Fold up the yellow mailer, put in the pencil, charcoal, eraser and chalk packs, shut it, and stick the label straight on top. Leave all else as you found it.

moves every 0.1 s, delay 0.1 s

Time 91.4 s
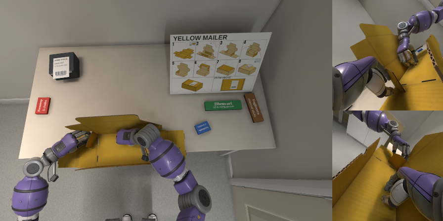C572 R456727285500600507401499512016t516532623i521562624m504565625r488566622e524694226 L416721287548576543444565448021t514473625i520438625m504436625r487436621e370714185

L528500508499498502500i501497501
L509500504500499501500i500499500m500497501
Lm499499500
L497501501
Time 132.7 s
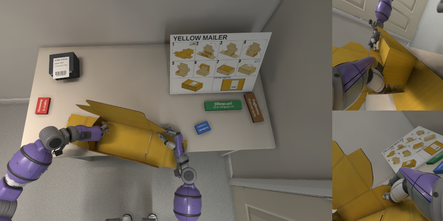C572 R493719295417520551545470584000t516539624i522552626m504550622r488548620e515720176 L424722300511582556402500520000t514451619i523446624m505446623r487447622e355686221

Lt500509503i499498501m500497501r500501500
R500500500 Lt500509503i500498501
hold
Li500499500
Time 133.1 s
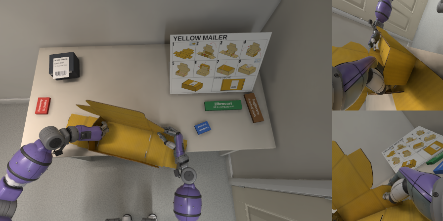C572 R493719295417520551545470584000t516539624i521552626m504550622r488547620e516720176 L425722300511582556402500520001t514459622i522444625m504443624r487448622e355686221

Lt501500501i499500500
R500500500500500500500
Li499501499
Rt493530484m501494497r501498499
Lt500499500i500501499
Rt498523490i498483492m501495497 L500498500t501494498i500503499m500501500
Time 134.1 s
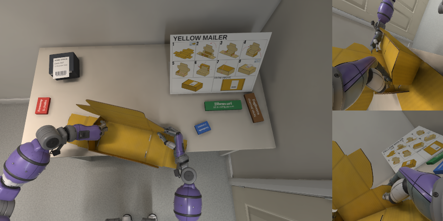C572 R493719295417520551545470584000t516537625i521554626m503551623r488548620e516720176 L424713299511582556402500520000t515456623i521445625m504446625r487448622e353682222

Rt499498500i500502500m500503500r500503500 L489470491495498498500t500513500i500489500m500490500r500489500
R501500500499500500500 L480478486491495498500i500491500r501491500
R507498498493503500500t499493500i500511500m500509501r500508500 L474483483487493497500m500494500r500493500
R513495495487505501500t500490500i500515500m500513502r500513501 L473489480486491496500t500502500m500499500r500497500
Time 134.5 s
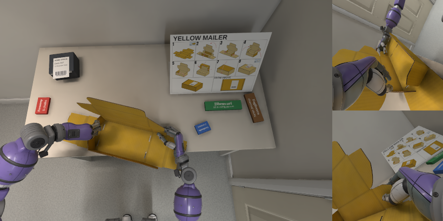C572 R493719295417521551545472585005t516535625i521557627m503554623r488551620e519719175 L418702295510586549401504515017t515469624i521437625m504437625r488438622e347676220

R516491494484506503500t500492500i500510499 L475497474490489494500t501506500i500495500m500495500r500493500
R515489495484507503500t500501500i500498499m501501502r500505501 L480506468496488493500t500511500i500489500m500489500r500490500
R515489493484507503500t500498500i500500499m501503501r500506501 L484512463501487493500m500490500r500490500e468490450
R515487490485507502500r500506501 L488516460505486493500t500506500i500494500e468481445
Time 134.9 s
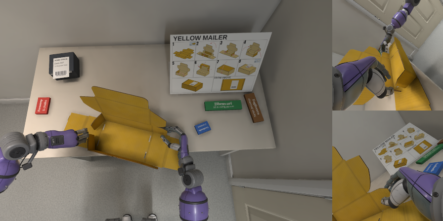C572 R500716292421531553554493584021t515529625i521566626m504564625r488563621e521718173 L408701282511591541401513497033t515477624i521429626m504429625r488429622e335673204

R513481482491504501500m500504500r500505500 L490518458506486492500
R508476477 L491518459505486492500
R502481482499499498500 L494513469504490494500
R498491492499498496500 L497508481503494496500
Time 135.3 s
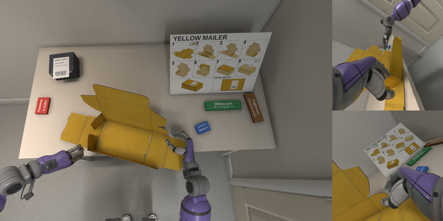C572 R505708284423536553558503582027t515526625i521568625m504568625r488568621e521718169 L404708266511586550406525478040t515481624i521426625m504426625r488425622e325660184

R498496498500497496500 L497507487502495497500
R498497498500497496500 L496507487502495497500
R498497497500497495500 L496506486502496498500
R498496497500497495500 L497506486501496498500t500502500i500498500m500498500r500498500
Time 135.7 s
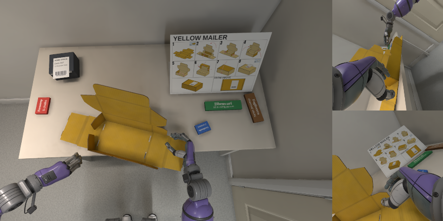C572 R504706283424541550555500583027t515526625i521568625m504568625r488569621e524717169 L402711260511584554409530472040t515481624i521426625m504426625r488425622e323653180

R498497498500497496500 L499505488501496498500t500507500i500493500m500493500r500493500e498494492
R498498499500498497500 L499505491501497498500t500510500i500490500m500490500r500490500
R498498499500498497500 L498505491501497498500e499501491
R498498499500498496500 L498505492501497499500i500496500r500496500e499504489
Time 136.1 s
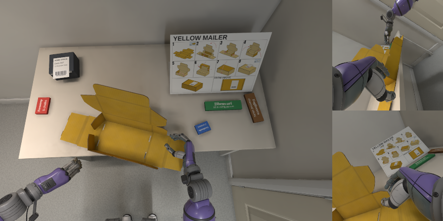C572 R503705282425545548552497585027t515526625i521568625m504568625r488569621e526716169 L402713255511582556411533468055t515488624i521418626m504418625r487417622e323652177

R498499499500498496500 L498504492502497499500e500508485
R498499499500498497500 L497504492502497499500e502512482
R498498499500498497500 L496504492501497499500e504514481
R498498499499498496500 L497505493501497499500e502512481
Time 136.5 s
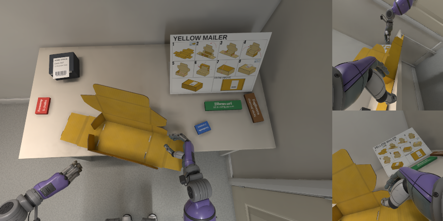C572 R502705281426549545549494587027t515526625i521568625m504568625r488569621e528716170 L400715252509581558413535465060t515491624i521416626m504415625r487415622e324656169

R498498499499498496500 L497505493502497499500e504512482
R496498499500496493500 L495509488505498503500e506515473
R493497498500493488500 L491515483509499508500
R490496497499491485500 L489519481512500511500
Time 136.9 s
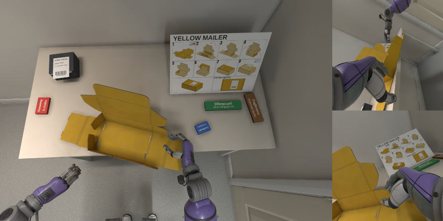C572 R501704281428556541544491589027t515526625i521568625m504568625r488569621e532714173 L398718248505577563414535464060t515491624i521416626m504415625r487415622e326663158

R490495498499490485500 L488520482513500512500
R490496499499490485500 L487521483513500512500
R490496498499491484500 L487521484513499512500
R490496498499491484500 L487521484513499512500
